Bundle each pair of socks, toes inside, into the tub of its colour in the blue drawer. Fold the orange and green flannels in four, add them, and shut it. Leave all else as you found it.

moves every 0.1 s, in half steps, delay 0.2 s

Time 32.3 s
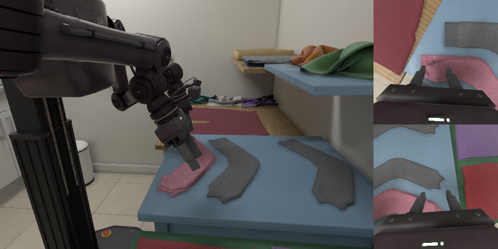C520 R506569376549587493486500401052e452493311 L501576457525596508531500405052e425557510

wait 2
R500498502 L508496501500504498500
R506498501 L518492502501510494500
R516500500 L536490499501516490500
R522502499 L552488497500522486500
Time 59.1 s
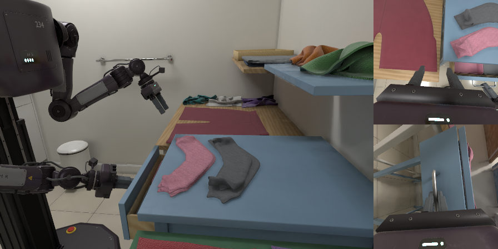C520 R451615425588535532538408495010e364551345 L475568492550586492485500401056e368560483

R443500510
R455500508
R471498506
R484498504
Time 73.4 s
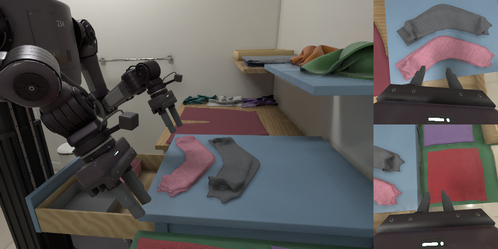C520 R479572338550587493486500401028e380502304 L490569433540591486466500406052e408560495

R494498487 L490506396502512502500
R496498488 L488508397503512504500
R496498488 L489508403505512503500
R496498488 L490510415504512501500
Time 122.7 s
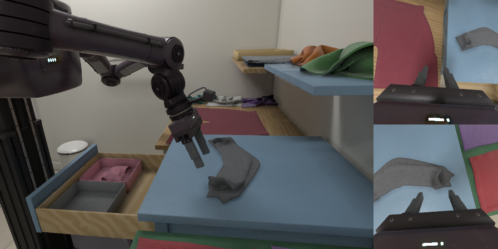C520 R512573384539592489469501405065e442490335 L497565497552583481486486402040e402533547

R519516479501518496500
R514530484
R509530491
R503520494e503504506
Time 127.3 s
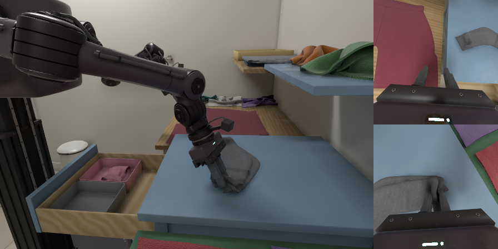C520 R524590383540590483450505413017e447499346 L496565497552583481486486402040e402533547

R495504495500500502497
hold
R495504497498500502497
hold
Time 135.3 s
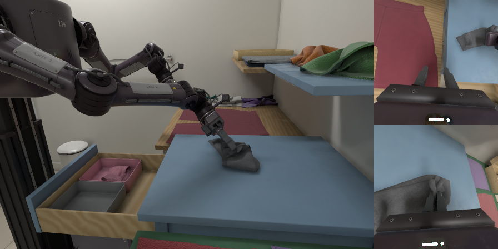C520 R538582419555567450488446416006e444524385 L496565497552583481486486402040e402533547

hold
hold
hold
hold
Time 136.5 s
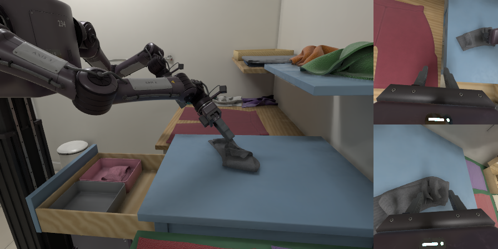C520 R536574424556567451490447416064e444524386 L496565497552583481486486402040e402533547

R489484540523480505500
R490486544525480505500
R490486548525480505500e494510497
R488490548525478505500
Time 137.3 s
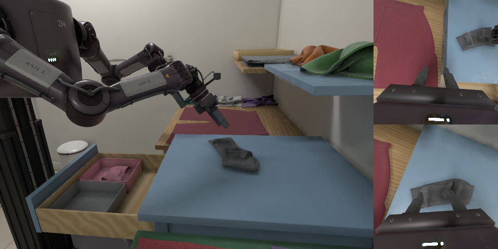C520 R532570444559581494518479404064e440530382 L496565497552583481486486402040e402533547

R492522533517488504500
R495516521510492501500
R495506509
R496500501502498500500
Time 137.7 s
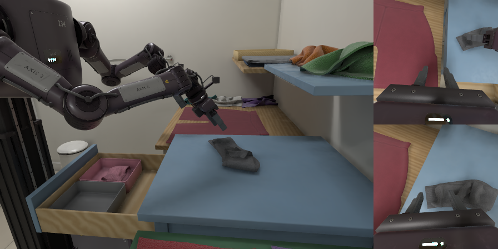C520 R531574453556582511530493405064e438533383 L496565497552583481486486402040e402533547

R498498498
hold
R498500498
R498506498
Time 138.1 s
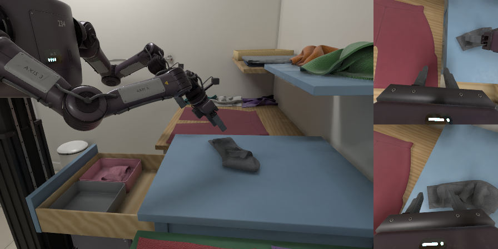C520 R531575453556582513531494405064e438534383 L496565497552583481486486402040e402533547

R497514496
R497528494
R497538494
R499538494
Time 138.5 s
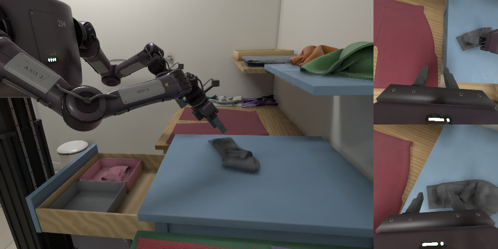C520 R531577453556582513531494405064e438534383 L496565497552583481486486402040e402533547

R499534496
R497528496
R496522499
R498516498
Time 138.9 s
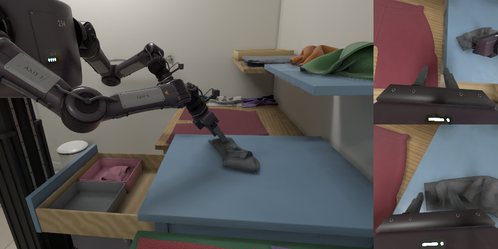C520 R531586453556582513531494405064e437535382 L496565497552583481486486402040e402533547

R498512498
R498506498
hold
R498506498
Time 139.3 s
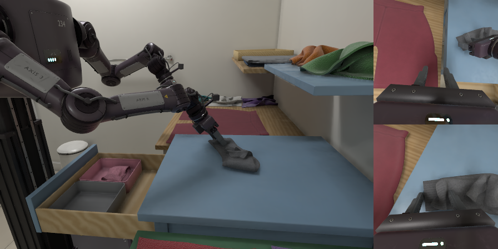C520 R531589453556582513531494405064e437535382 L496565497552583481486486402040e402533547

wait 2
R497506496498500500495
R499506494
R501506490
R502506486
R504504481500502502495
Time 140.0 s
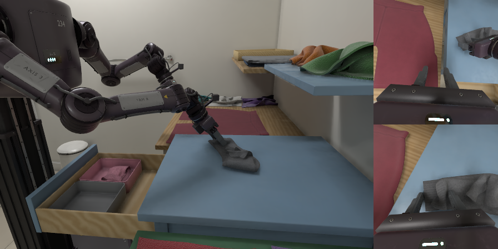C520 R531589453557581514531494405063e437535382 L496565497552583481486486402040e402533547

R503504479
R502504482498500500495e507494493
R502504482
R500504484500500500495
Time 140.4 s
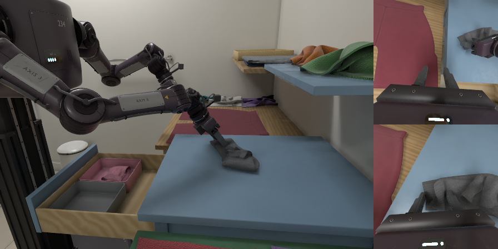C520 R532589450556582514531495405050e437535381 L496565497552583481486486402040e402533547

R502504484
R500504488500502502495
R499504490
R497506494500500500495
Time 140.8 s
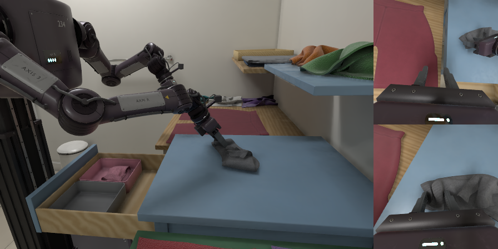C520 R533589447557581513531494405040e437535379 L496565497552583481486486402040e402533547

hold
R497506496500500502495
hold
R496506499500500502495
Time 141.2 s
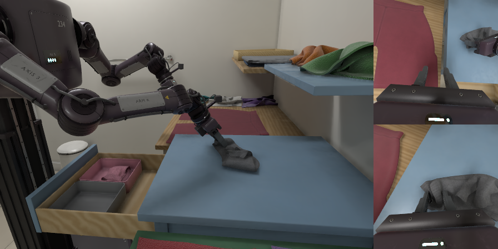C520 R533589447557581513531494405030e437535378 L496565497552583481486486402040e402533547

hold
R496506501500500502495
hold
R496506501500500500495
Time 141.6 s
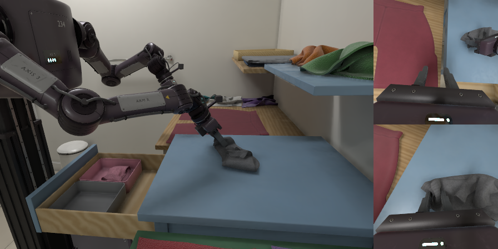C520 R533589447557581513531494405020e437535379 L496565497552583481486486402040e402533547

R496506499500500500492
R495506497500500502493
hold
R497506494500498502497
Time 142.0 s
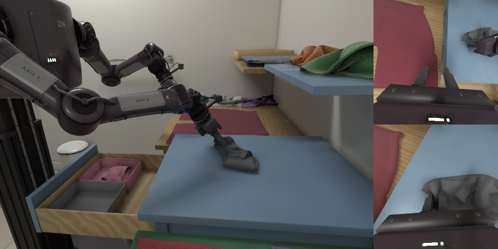C520 R533589447557581513530493405009e437535379 L496565497552583481486486402040e402533547

hold
hold
hold
R495504497500500500497
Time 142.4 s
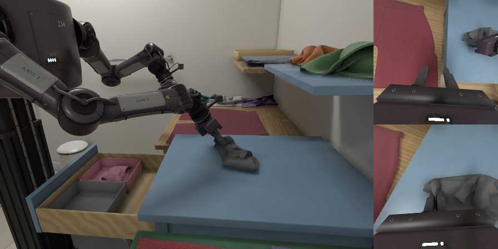C520 R533589447556581513531494405007e437535379 L496565497552583481486486402040e402533547

hold
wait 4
R497498494500502502500
R497490492503504504500
R499478492506508503500
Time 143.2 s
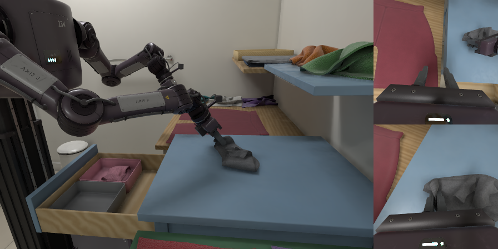C520 R533589447557581514531494405006e437535378 L496565497552583481486486402040e402533547

R499466490510510503500
R500460484515512504500
R501462478515514504500
R500466474515516504500
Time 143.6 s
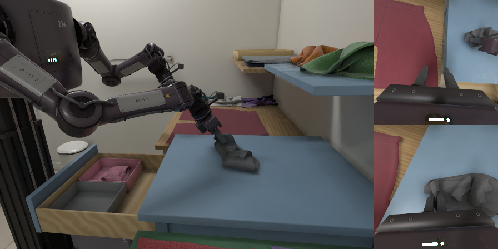C520 R533585445556582515526500403006e436536378 L497565497552583481486486402040e402533547

R502468469517516504500
R504470467518516502500
R503472465516516502500
R501476466516516502500
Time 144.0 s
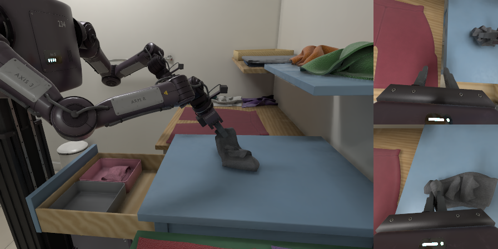C520 R534578440555582518515512402006e434539376 L496565497552583481486486402040e402533547

R503478465518518502500
R503482463518518502500
R503484463518516500500
R503490461520516499500e486510486
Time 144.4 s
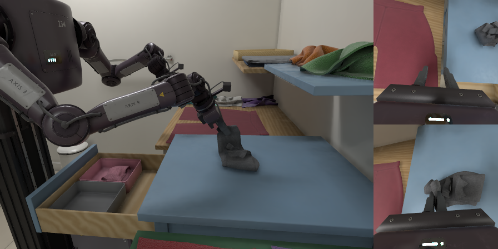C520 R535572432556580522502525403006e430542374 L496565497552583481486486402040e402533547

R503490461522514499500
R503494459520512499500
R503498461520510497500
R503504461522506497500
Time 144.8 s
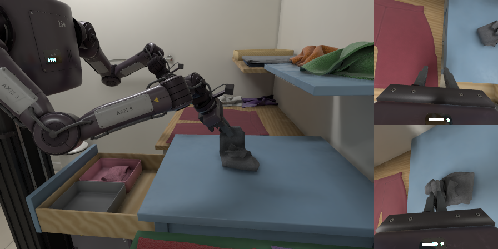C520 R536570424559576527491539409006e426545371 L496565497552583481486486402040e402533547

R503508463522502497500
R503516465522500497500
R504522469520500497500
R501526476518500498500
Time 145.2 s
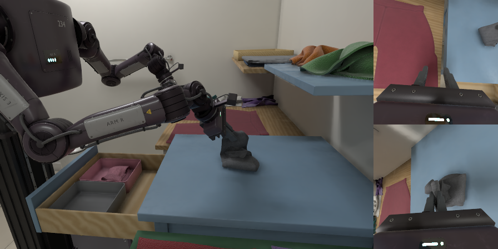C520 R537571416562570536488553416006e422548369 L496565497552583481486486402040e402533547

R500528484516500496500
R499524490510500499500
R499514494506500499500
R498506498
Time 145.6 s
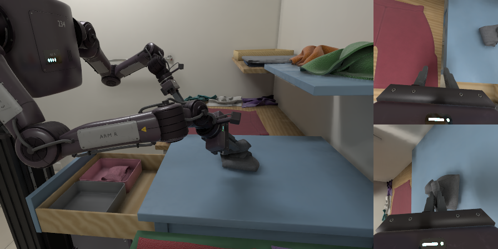C520 R538577411563563545489564424006e419550368 L497565497552583481486486402040e402533547

hold
hold
hold
R498500498502500500500
R497500494
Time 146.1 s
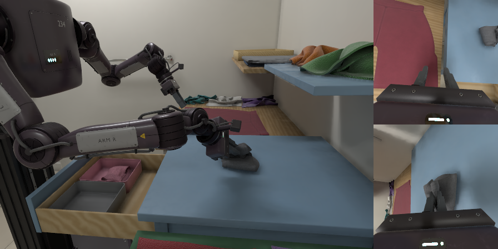C520 R538579410563562547490566426006e418550368 L496565497552583481486486402040e402533547

R495502493
R495502491
R497502490
R497502492
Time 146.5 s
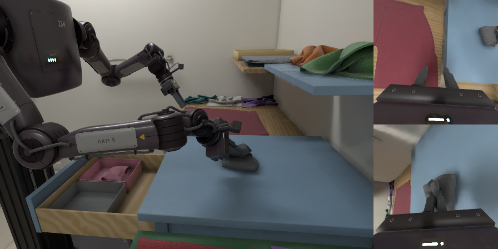C520 R538580409563562547490567426006e418550368 L496565497552583481486486402040e402533547

hold
hold
hold
hold
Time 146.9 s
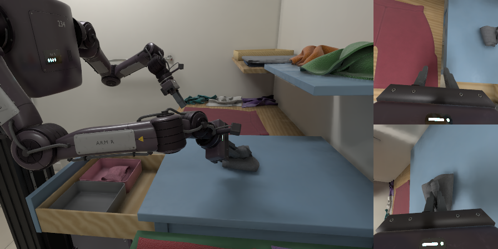C520 R538580408563562547490567426006e418550367 L496565497552583481486486402040e402533547

R497498494500500500534
R497500492
hold
R497498496
hold
R498498498
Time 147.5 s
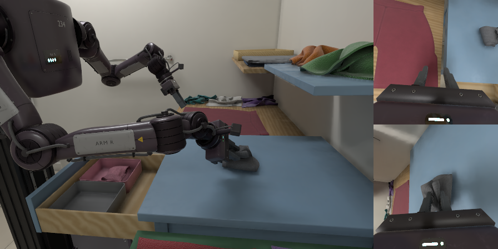C520 R537581407563562547490566426028e418550367 L496565497552583481486486402040e402533547

hold
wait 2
R495494495
R494490487
R491482475
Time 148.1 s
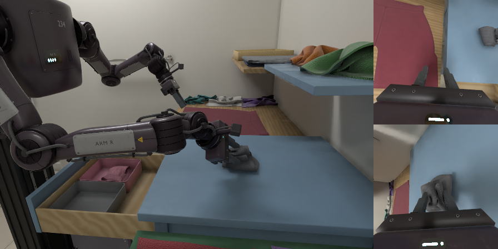C520 R537580407563562547490566426040e418550367 L496565497552583481486486402040e402533547

R485476468
R483472462498498500500
R480472460494494501500
R480474460488486504500
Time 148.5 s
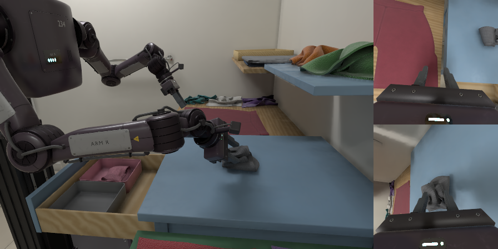C520 R536577403563562547490567426040e416550365 L497565497552583481486486402040e402533547

R478478459483480506500
R476478457479478507500
R472480457477476507500
R470480456479476507500e532458455
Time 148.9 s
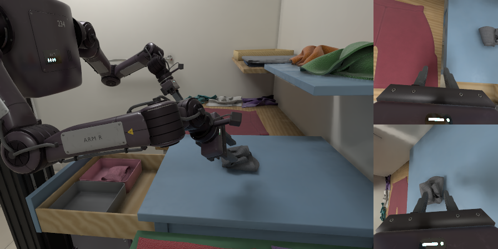C520 R532572394557567547495560420040e419547359 L496565497552583481486486402040e402533547

R472480457481478507500e529454448
R477486467485484506500e523462461
R485492478491490505500e515474476
R492496489496494503500
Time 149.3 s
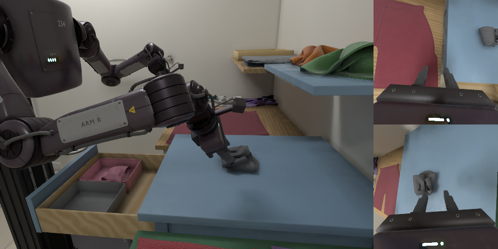C520 R526568385546577544508546411040e425540350 L496565497552583481486486402040e402533547

R495498497498498500500
hold
hold
hold
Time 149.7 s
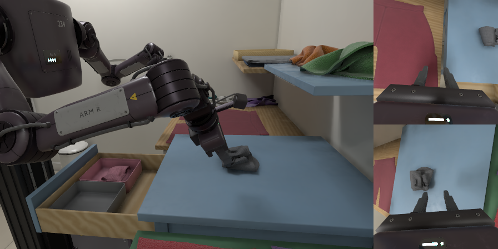C520 R524567382542580542511542410040e426537346 L496565497552583481486486402040e402533547

hold
R498498500
R500498500
hold
R498498500
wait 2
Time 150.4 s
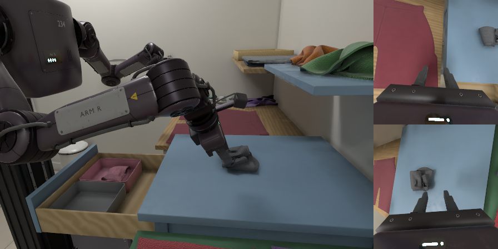C520 R524567382542580542511542410040e426537346 L496565497552583481486486402040e402533547

R501498510496502499494e504494497
R505500524492504499500
R512500541485508496500
R518502560479512495494
R519506566473514496500
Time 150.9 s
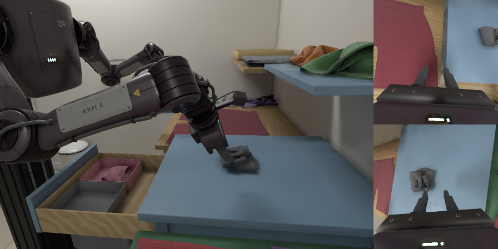C520 R525567384543581539510539408036e427536347 L496565497552583481486486402040e402533547

R521504568473514496494
R523504565473514494500
R523506563473514494494
R523508565473512496500
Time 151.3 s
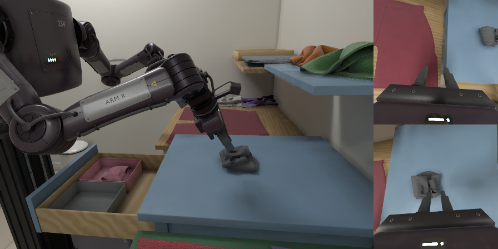C520 R530568399549585519501521402024e432536355 L496565497552583481486486402040e402533547

R526510569471510498494
R528512569471508498500
R525514563471508498500
R518516542473508498500
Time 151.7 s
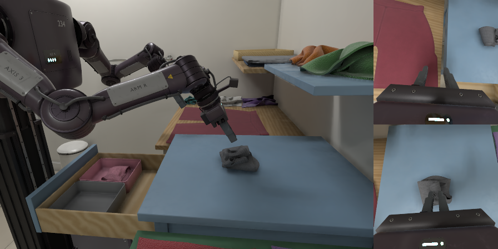C520 R536570414552585496493500400012e439531367 L496565497552583481486486402040e402533547

R511516521480506499500
R507518505488502500500
R502522500
R499526496
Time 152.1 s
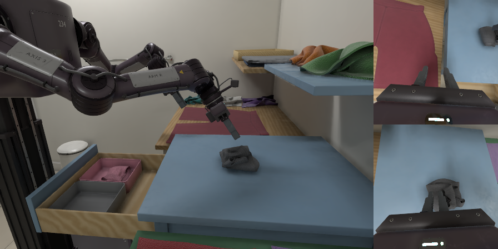C520 R541574424551582476487480403012e446522381 L497565497552583481486486402040e402533547

R497526496
R497520496
R497512496
hold
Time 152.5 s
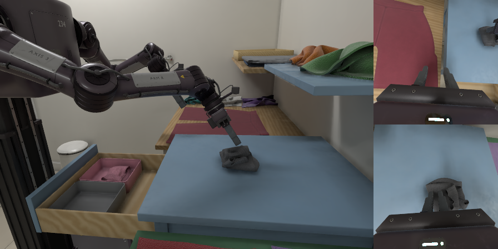C520 R542580424552582475487478403012e446521383 L496565497552583481486486402040e402533547

R498500498
hold
hold
hold
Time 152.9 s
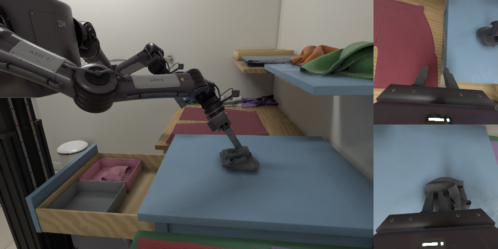C520 R542582424552582475487478403012e446522383 L496565497552583481486486402040e402533547

hold
R495496497
hold
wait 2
R495498495
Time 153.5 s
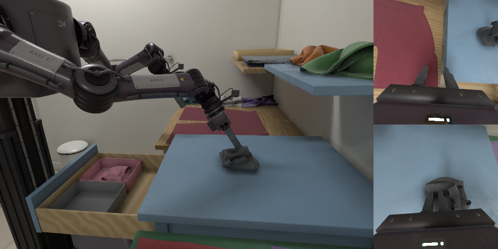C520 R542582424552582475487478403012e446522383 L496565497552583481486486402040e402533547

R494498489
R495498478
R494498475
R492500469
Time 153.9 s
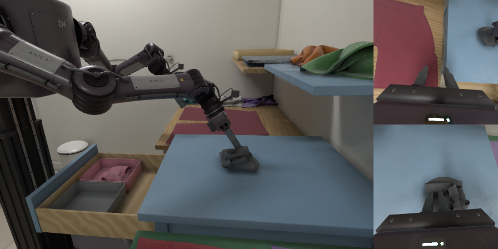C520 R542582422552582475487478403012e446522382 L496565497552583481486486402040e402533547

R492500469e501500480
R494498469
R494496469
R492500471
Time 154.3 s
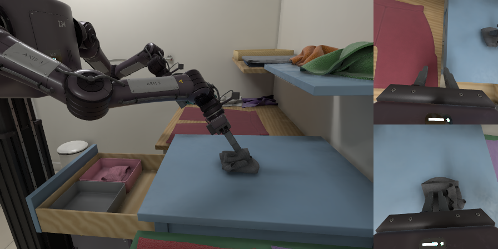C520 R541582416552582475487478403012e445524376 L496565497552583481486486402040e402533547

R494500469
R494498469
R494498469
R494500471
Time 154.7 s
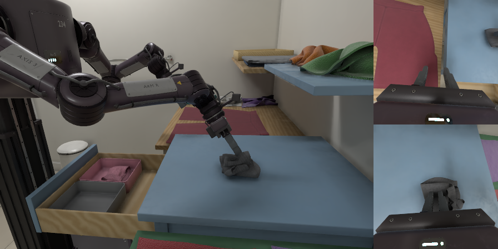C520 R540582409552582475487478403012e444525370 L496565497552583481486486402040e402533547

R494500473
R495498478
R496498486
R497498492
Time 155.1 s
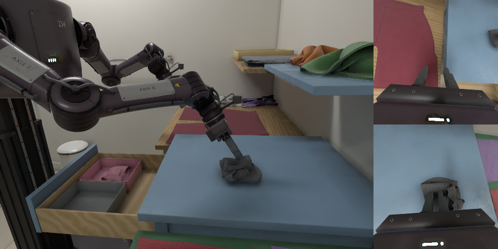C520 R539582403552582475487478403012e442527365 L496565497552583481486486402040e402533547

hold
hold
R498496498
R500492498
R500486498
